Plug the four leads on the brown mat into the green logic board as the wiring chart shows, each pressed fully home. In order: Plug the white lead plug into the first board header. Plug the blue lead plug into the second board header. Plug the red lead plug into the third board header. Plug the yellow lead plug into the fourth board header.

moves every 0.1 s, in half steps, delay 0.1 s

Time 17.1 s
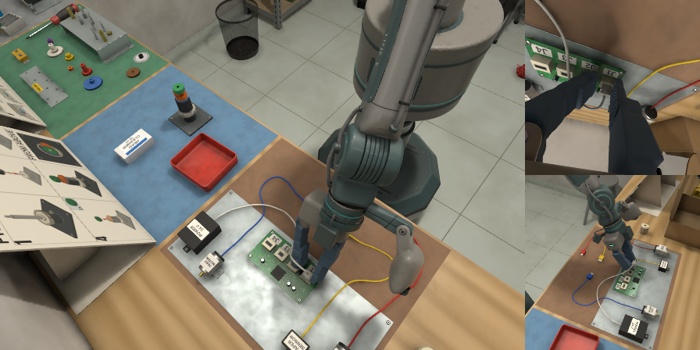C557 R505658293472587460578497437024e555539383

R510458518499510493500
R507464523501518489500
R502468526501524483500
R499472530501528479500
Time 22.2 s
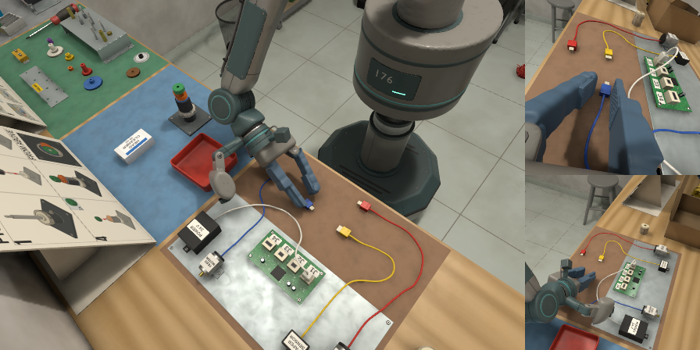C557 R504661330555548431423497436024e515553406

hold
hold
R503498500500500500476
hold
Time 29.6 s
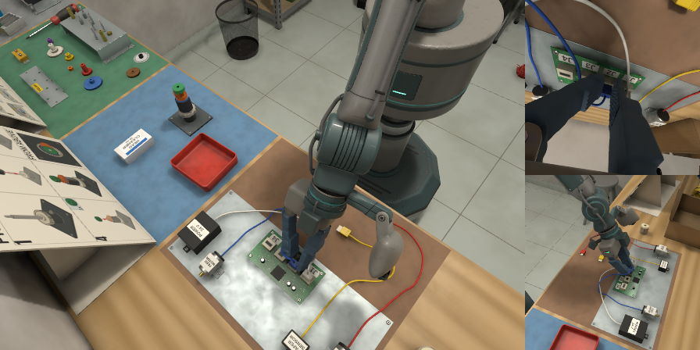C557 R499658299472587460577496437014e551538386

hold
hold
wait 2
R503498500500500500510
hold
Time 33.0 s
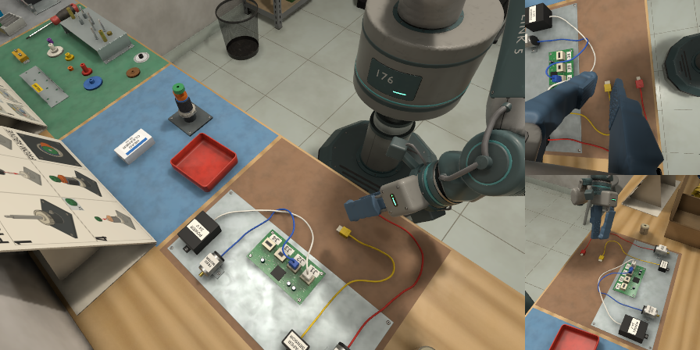C557 R529644320453584525582532546024e575534380

R521504520530482506500
R519506520530484508500
R518508520531484507500
R517508518532484507500
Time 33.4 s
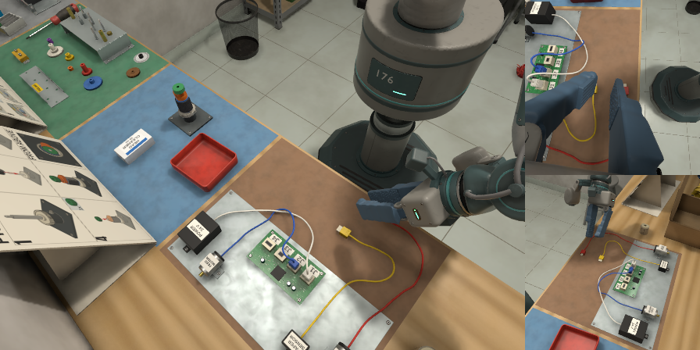C557 R534645324445575537574523563024e580539376

R516510519532486506500
R515514520533486506500
R514518518534486506500
R509522517533490507500
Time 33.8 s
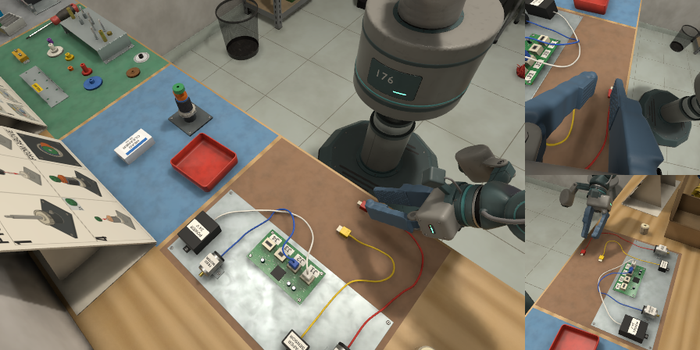C557 R537649328437562547565509576024e584546370

R506524516528492507500
R501524514519494505500
R498522511512498503500
R497512507506500501500
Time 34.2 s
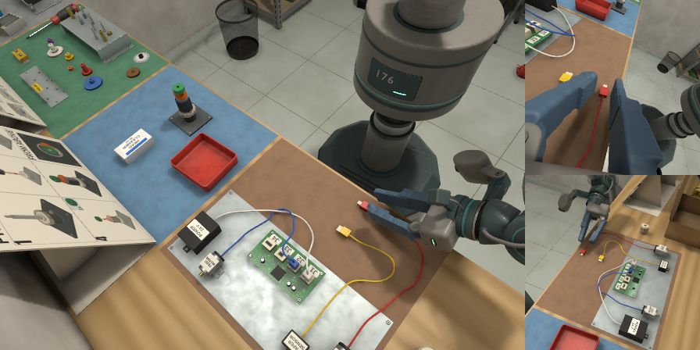C557 R538654330432549554560496580024e586557365

hold
R501496504500500500500
hold
R499500503
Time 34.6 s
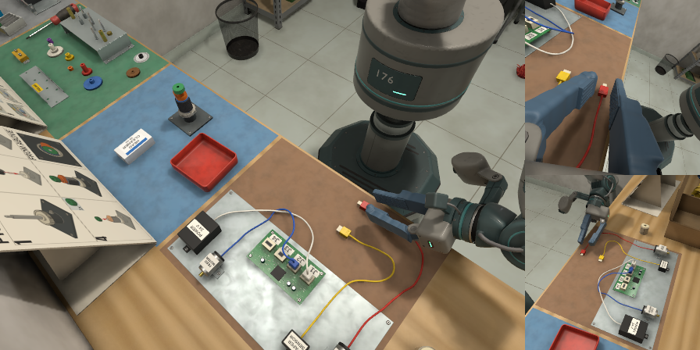C557 R538655331432548555561495579024e586559364

R494512506
R491522511
R490524514
R491518511
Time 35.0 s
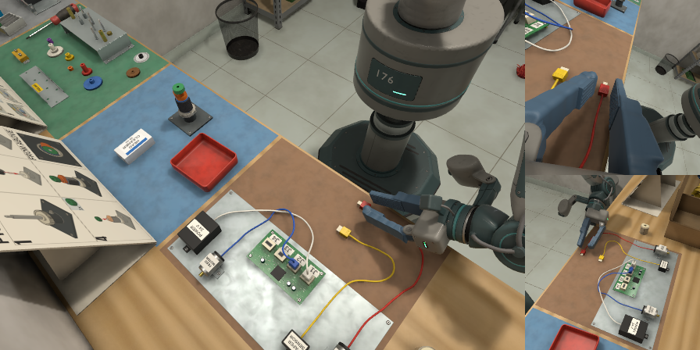C557 R537659332432548555561495579024e586561363

R490512507
R491508504
R495506503
hold
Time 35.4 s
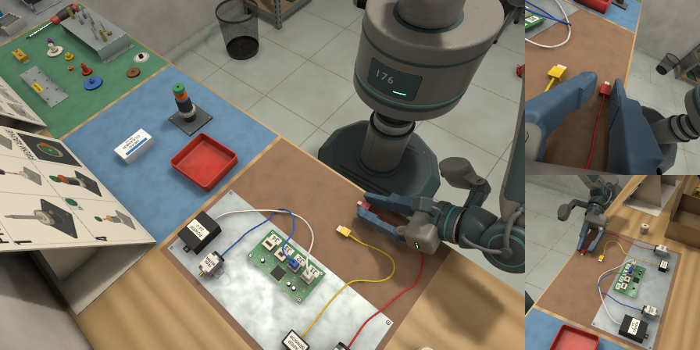C557 R535662333432548555561495579024e585562363

hold
R498502501499498498476
hold
R498502501500500500500
hold
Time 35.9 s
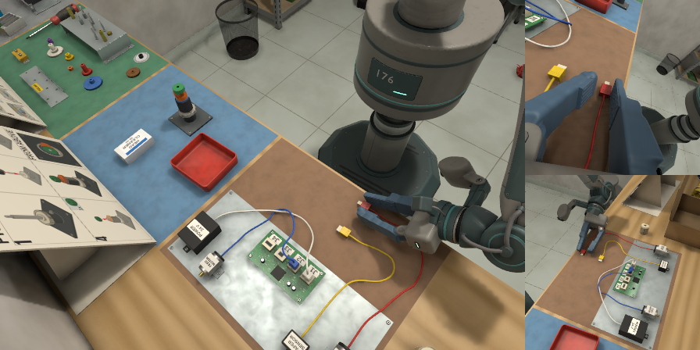C557 R535662333432548555560495580023e585562363

hold
hold
hold
hold
R497488502494500499500
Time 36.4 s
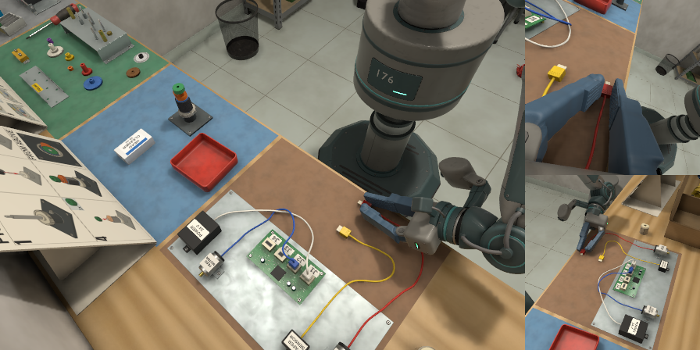C557 R535662333432548555560495579014e585563363

R493474500489502498500
R491462497479508495500
R488458494473514492500
R483462491470516491500
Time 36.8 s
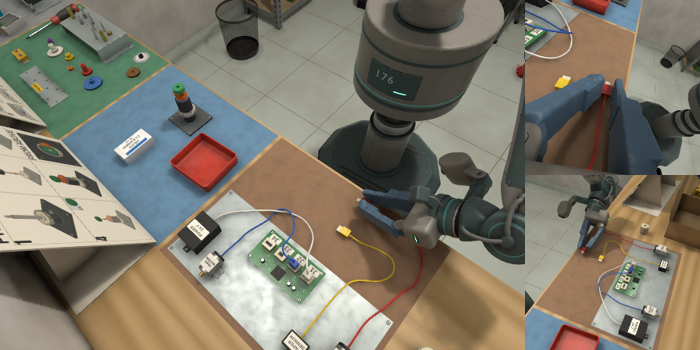C557 R533657332435555552563502577014e583556365

R479468489468518491500
R477470489467518490500
R477472487467518492500
R474474487468518492500
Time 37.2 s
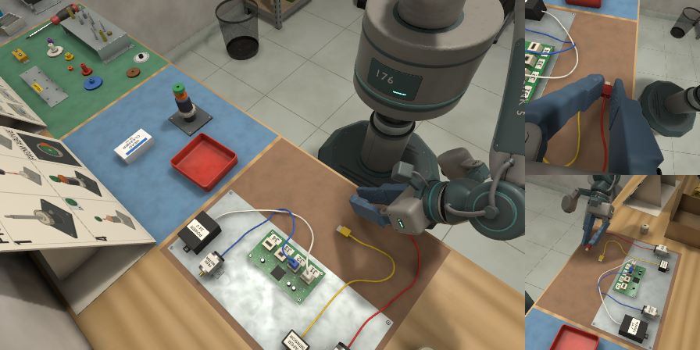C557 R529650329446571545574515566014e578546372

R473478486469518492500
R474480485467520492500
R472480484467522492500
R471480482470520493500
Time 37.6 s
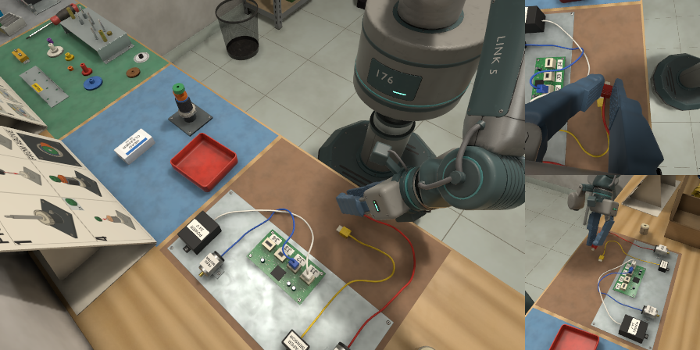C557 R523646325456583534584525549014e572538378

R470482484469520494500
R470484483467522495500
R470484484468522494500
R468484483470522495500
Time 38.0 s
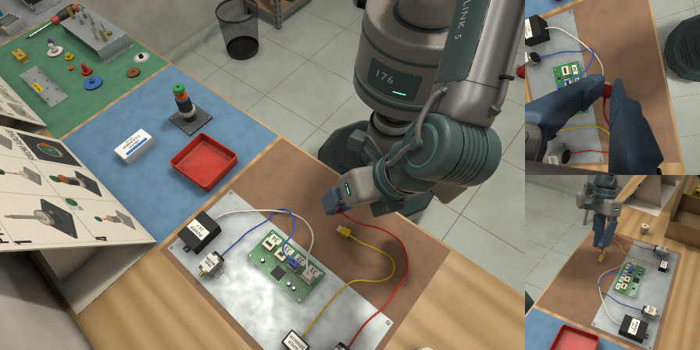C557 R516643321464591520591530528014e567533383

R468486481471522494500
R466488480471524493500
R465488481469524494500
R466488481468524496500
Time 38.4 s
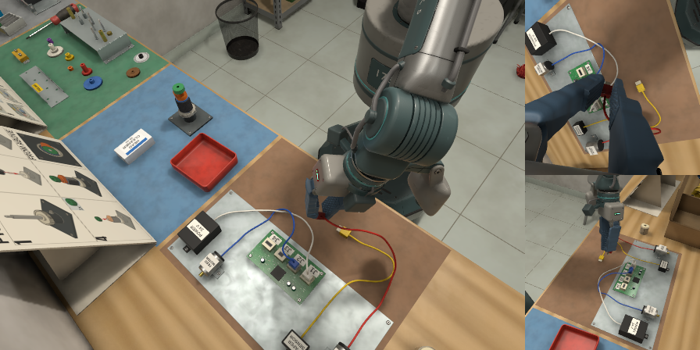C557 R509640316471595505596529504014e562530387

R465490481470524496500
R465492479472524495500
R464494479472524495500
R462496479472524494500
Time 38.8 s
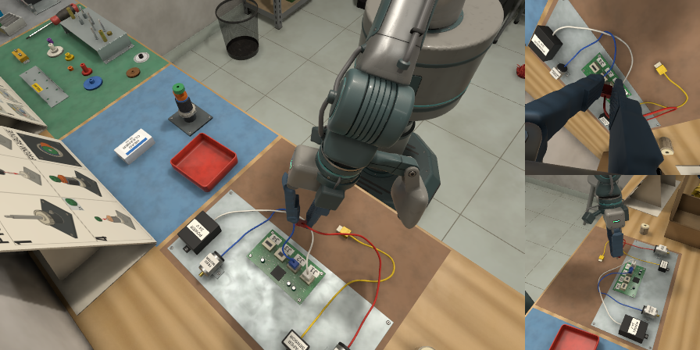C557 R501639311474596489595524481014e557529391

R461498479471524496500
R462500479473526495500
R462504480472526495500
R460508479471526494500
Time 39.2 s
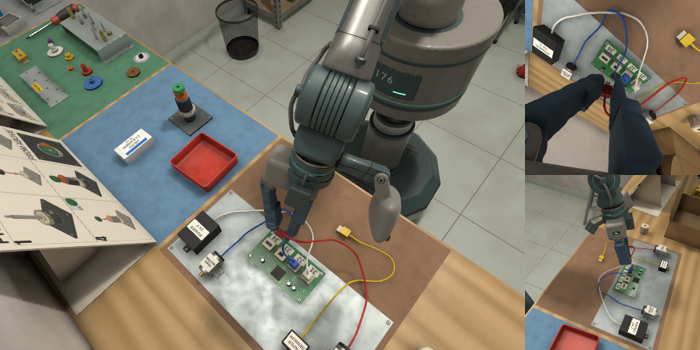C557 R493639306475593475590513458014e552530392

R461512479473526496500
R464520480478526495500
R468530481481522495500
R476544490488512496500
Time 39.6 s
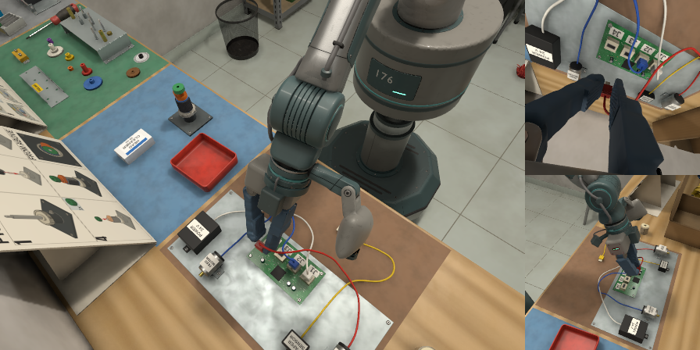C557 R484643301473589464580500440014e547534392

R486554498
R508546506
R529530512
R547512518
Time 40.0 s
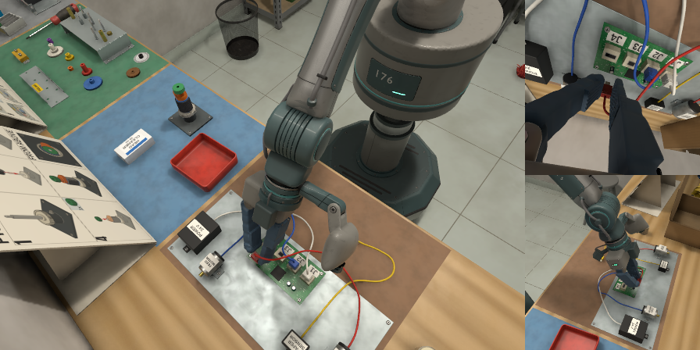C557 R483654301472588461578497438014e544540389

R551502520
R541498515
R529500510
R514498507
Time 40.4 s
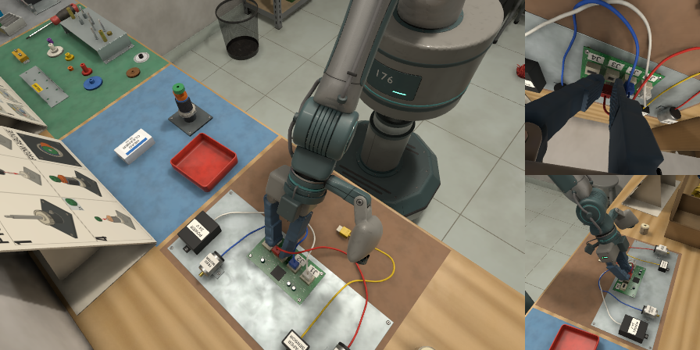C557 R491655304472588461578497438014e548536390

R505496503
hold
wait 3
R500502503
R500504503
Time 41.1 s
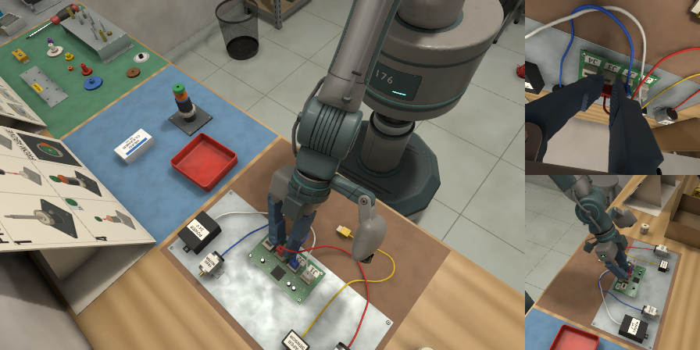C557 R493655304472588461578497438014e549535390

R498506501
R501506502498500501500
R501508502
R501510502
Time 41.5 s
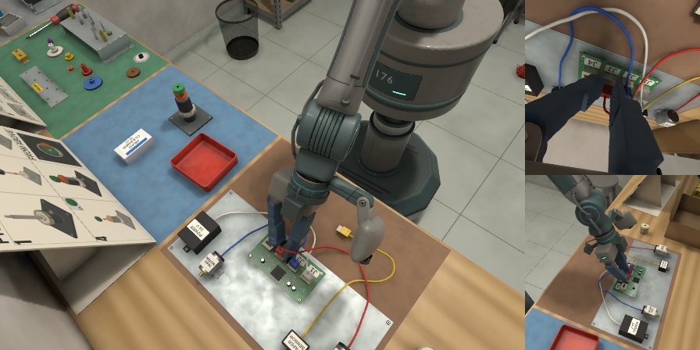C557 R493657304472588461578497438014e549536389

R501514502
R501518502
R501520502
R501520502
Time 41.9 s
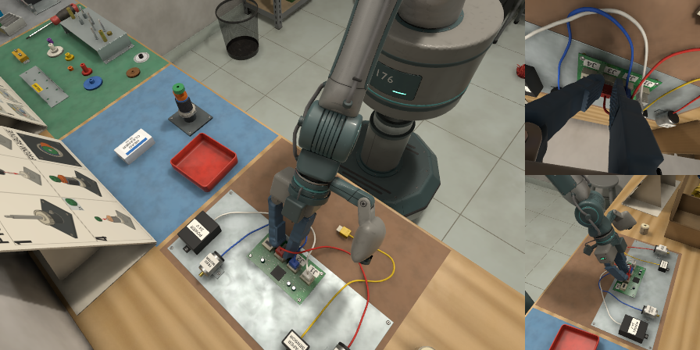C557 R493657304471587460578497438014e548537389

R501520502
R501518504
hold
hold
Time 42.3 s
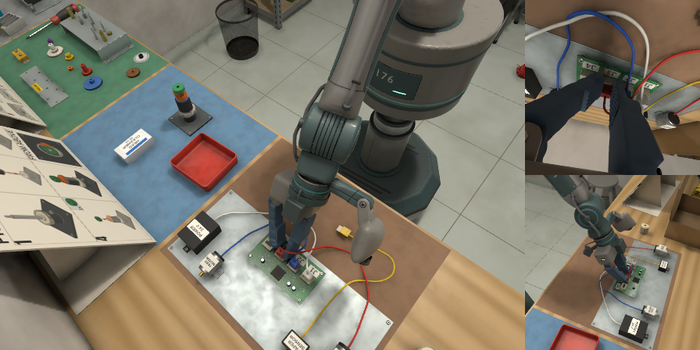C557 R493659304471587460578497438014e548537388

R503510503
R503502503503500497510
R503500503
hold
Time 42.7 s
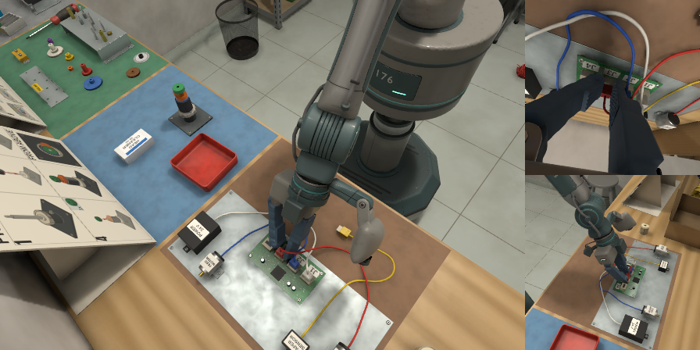C557 R493659304472587460578497438014e548537388

hold
R503496503
R506480508
R510464512501498502500
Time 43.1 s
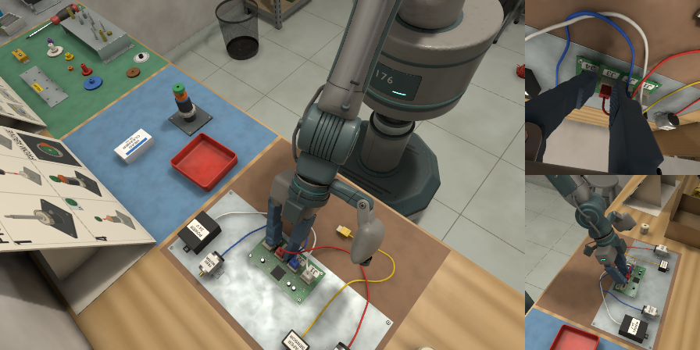C557 R493659304472588461578497438024e548537388

R513460513507492505500
R513466513513484507500
R516470511519478508500
R519472511523474509500
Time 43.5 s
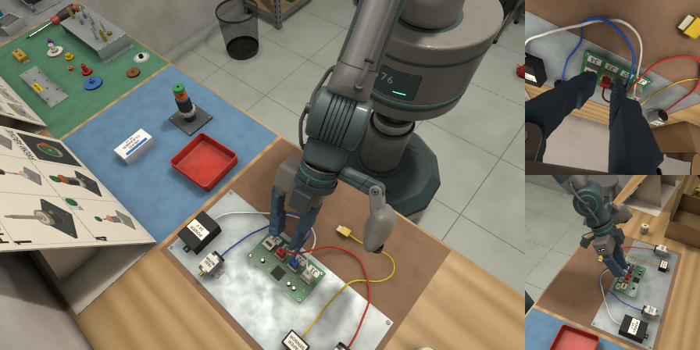C557 R496651307472589464583504445024e551532391

R522476511523474508500
R522480510524474509500
R522484509524474508500
R523486508526474509500
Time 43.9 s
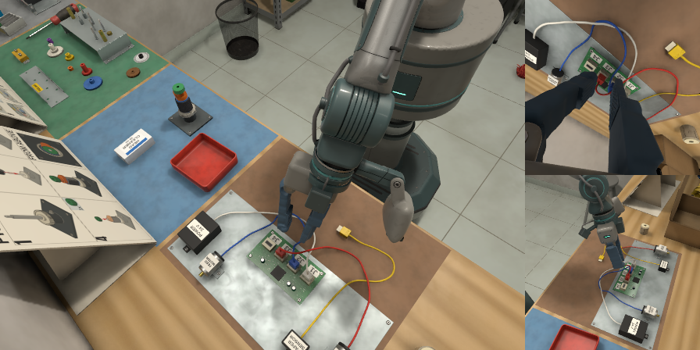C557 R501647309472593475592519465024e555529392

R522488508524474509500
R523488507525474509500
R521490508525474508500
R522492508526474510500
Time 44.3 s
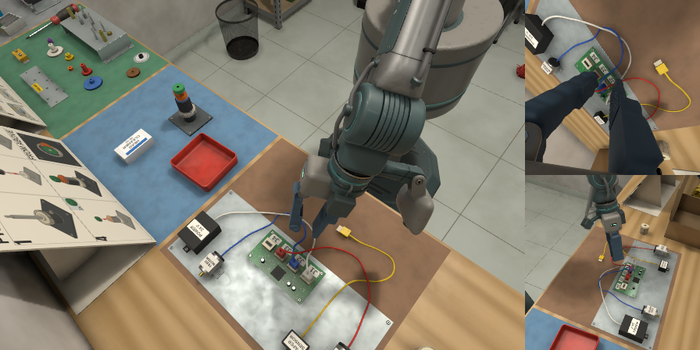C557 R506644310469594487595529488024e559529390

R522494509526476509500
R521494508525476508500
R521494509527476508500
R523494507527476509500
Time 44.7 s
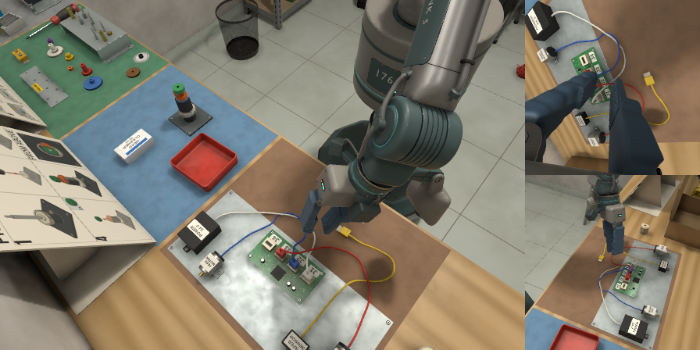C557 R510644311464593499593536513024e563531387

R521496507527478509500
R521498508529478509500
R519498507529478508500
R519498507529478509500
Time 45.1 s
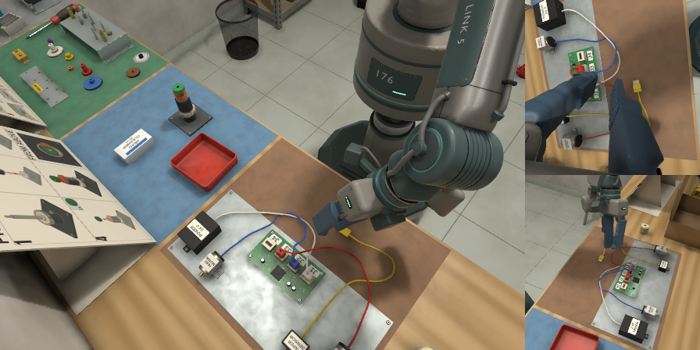C557 R515643312457590511586536537024e567534382

R518500508529478509500
R518500509529480510500
R518502508529482509500
R518502509531482510500
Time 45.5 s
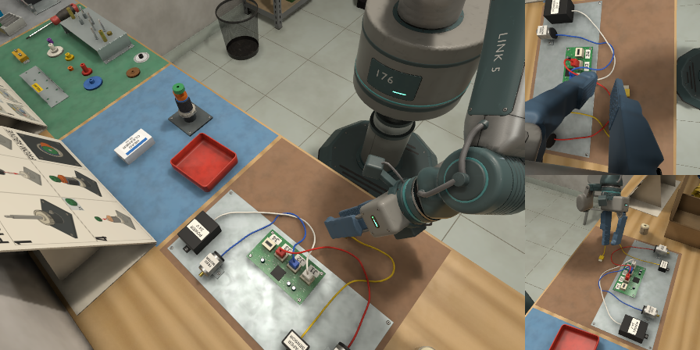C557 R519644313449583523576531557024e571539377

R517506507532482509500
R517508507530482510500
R514508508531484509500
R513510509533484511500
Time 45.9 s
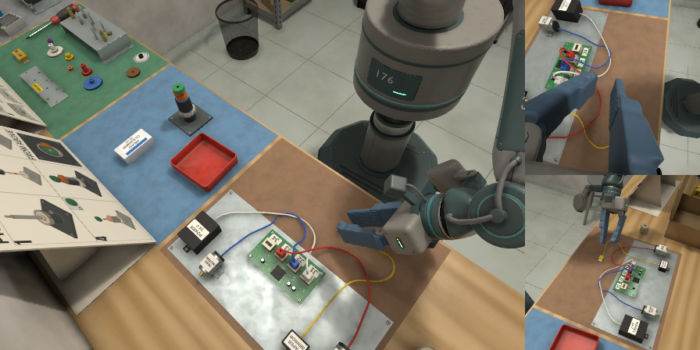C557 R523646315440572533565520573024e576546372

R513514507534486511500
R511518509532488511500
R506522510530490511500
R504524512529492508500
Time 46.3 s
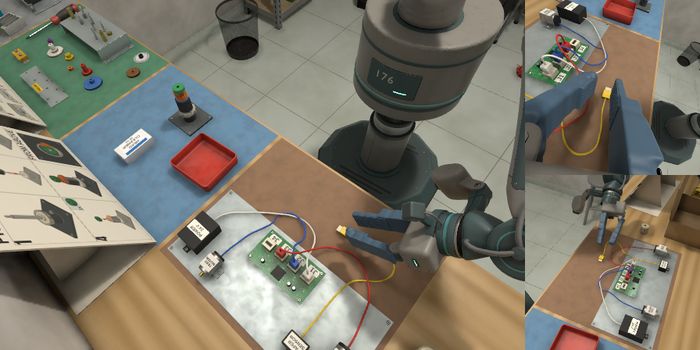C557 R526650316431558543556505583024e580556366

R501526509521494505500
R498524508512496504500
R497512506
hold
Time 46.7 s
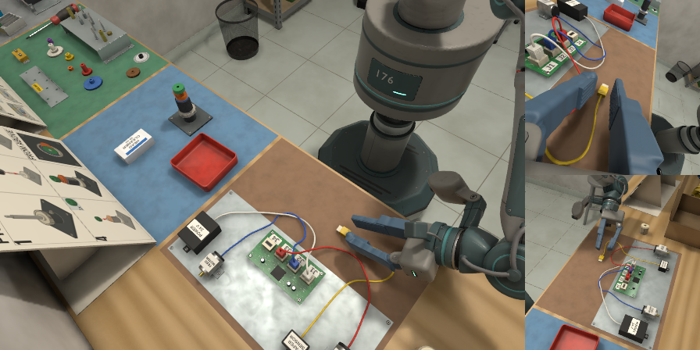C557 R526656317427549548553495585024e581566362

R499496503
hold
R499500503500504500500
R497508504500516500500
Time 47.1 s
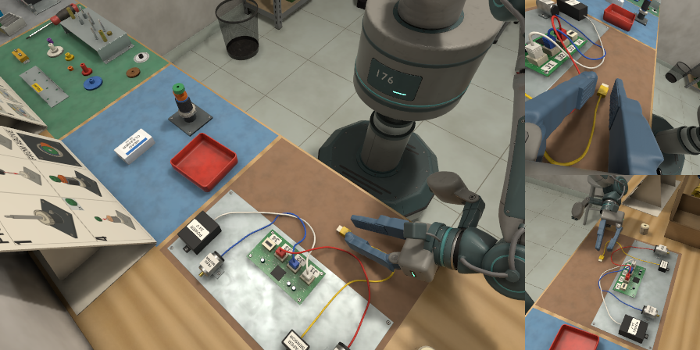C557 R526656317427549548553495585024e581567361

R496518505500526500500
R493522507500520500500
R490520510
R491512509
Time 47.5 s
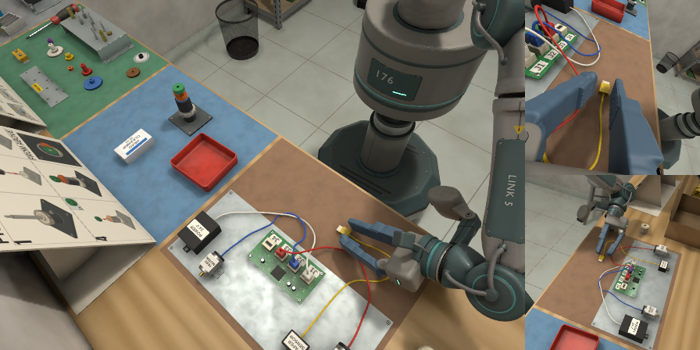C557 R524660318435549558564495576024e578576359

R494508505
R495504504
R497502502
hold
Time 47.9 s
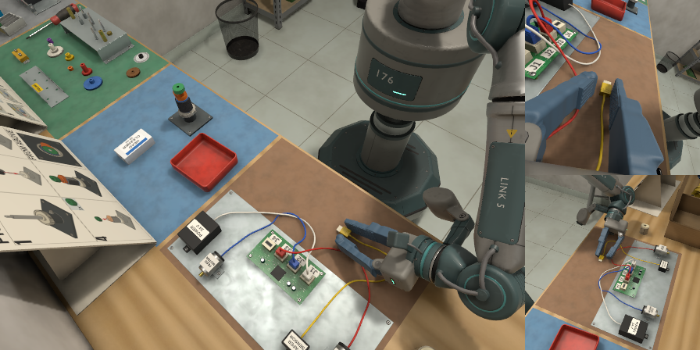C557 R523662318434549558564495577024e577578359

hold
hold
R498500504500500500476
hold
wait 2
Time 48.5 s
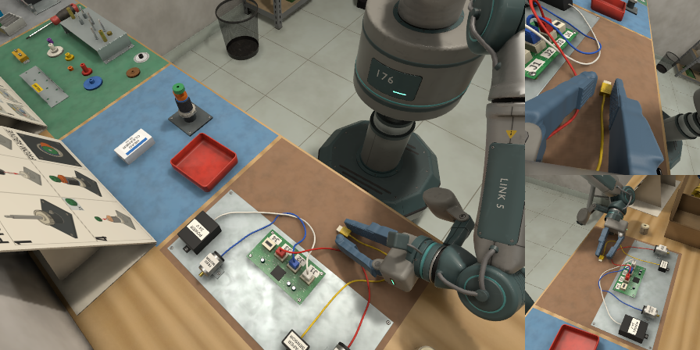C557 R523662318435548558564495576024e577578359

hold
hold
hold
hold
R497488502496500498500
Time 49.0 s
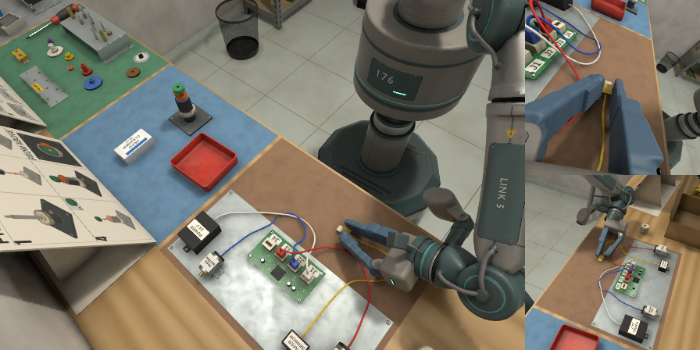C557 R523662318435548558564495576013e577578359

R494474502490502497500
R491464502481506494500
R488466501473508491500
R484470500467512489500
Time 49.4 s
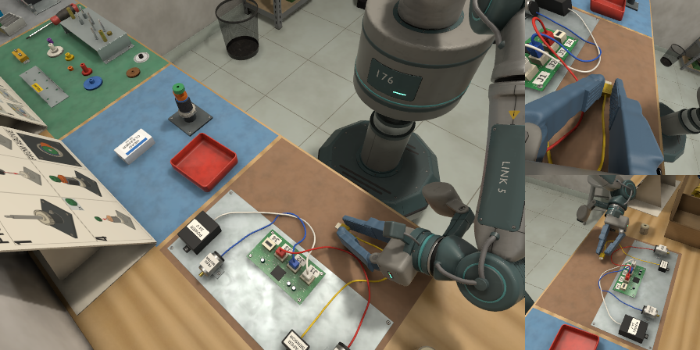C557 R522657318437556555566501575013e576571361

R483474499465514489500
R483478497466514489500
R483480498467516489500
R483482499468518489500
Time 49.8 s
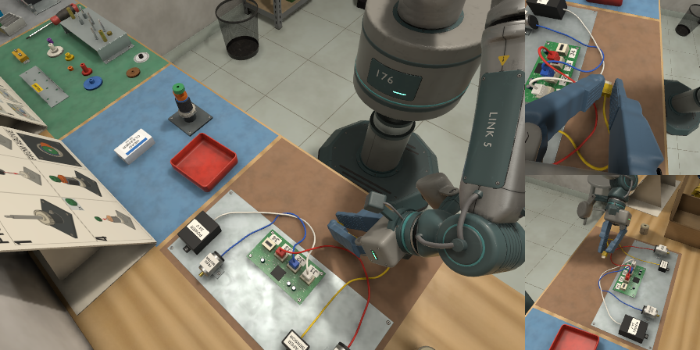C557 R518652317448573544574513566013e571557367

R481484498467518491500
R479486498468518490500
R479488499469518490500
R480490498470520492500
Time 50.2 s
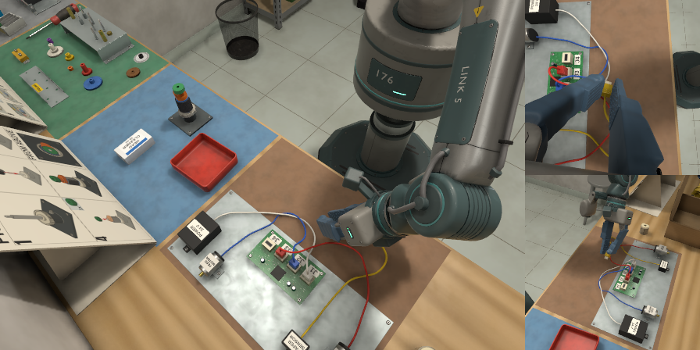C557 R514649316458585532583522551013e566547373

R481490497470520493500
R479490497468520492500
R479490498469522492500
R478490496470524494500
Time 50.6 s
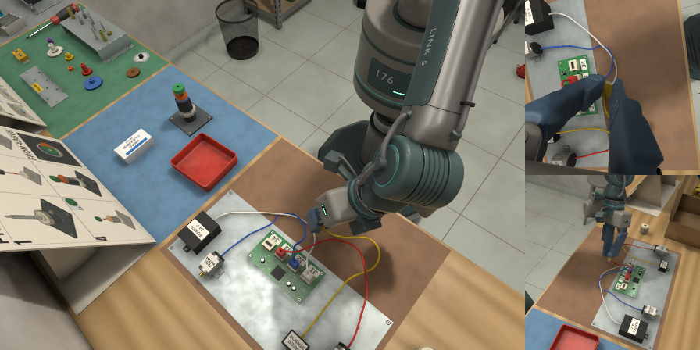C557 R510648315466592519590526534013e561540380

R478494497471524493500
R478494498471522492500
R478494499473524494500
R478494496472524495500
